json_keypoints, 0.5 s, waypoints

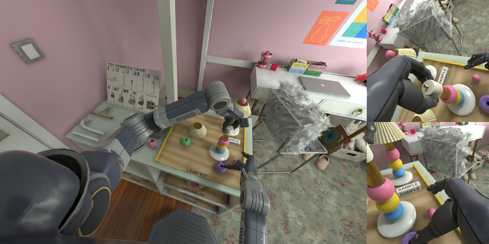R 432 -122 90, 51 45 -74, 73 -67 9, 96, tips 15 -12 123, 24 104 125, 6 106 125, -10 40 66, -22 39 60. L 497 -48 230, -1 0 -100, -74 67 1, 28, tips 17 -24 124, 23 -67 125, 6 -66 125, -10 -40 61, -21 -40 55. Base. Camera 93 37 678, 63 20 -75, 31 -95 1
{"right": {"points": [371.2, -175.8, 178.2, 389.3, -82.9, 84.3, 474.3, -161.0, 95.1], "thumb": [14.7, -12.3, 123.0], "index": [23.7, 103.7, 125.0], "middle": [6.1, 106.3, 125.4], "ring": [-9.8, 40.1, 65.7], "little": [-21.6, 38.9, 59.8]}, "left": {"points": [497.8, -48.8, 349.8, 479.4, -32.6, 229.9, 514.7, -64.4, 229.6], "thumb": [16.6, -23.8, 124.3], "index": [23.5, -67.2, 125.2], "middle": [6.1, -65.5, 124.9], "ring": [-10.1, -39.9, 60.6], "little": [-21.0, -39.9, 54.9]}, "base": [0.0, 0.0, 0.000]}

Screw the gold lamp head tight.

{"right": {"points": [371.2, -175.5, 177.9, 389.2, -82.7, 84.0, 474.3, -160.8, 94.8], "thumb": [14.8, -12.3, 123.0], "index": [24.1, 105.3, 124.9], "middle": [6.2, 106.5, 125.4], "ring": [-10.3, 40.4, 65.6], "little": [-21.7, 39.0, 59.5]}, "left": {"points": [498.9, -46.5, 349.6, 502.5, -31.2, 229.5, 494.7, -62.9, 229.7], "thumb": [13.5, -35.5, 122.3], "index": [22.7, -61.8, 124.0], "middle": [6.1, -60.7, 123.0], "ring": [-10.1, -41.0, 56.5], "little": [-21.4, -41.1, 52.1]}, "base": [-0.1, 0.2, 0.000]}
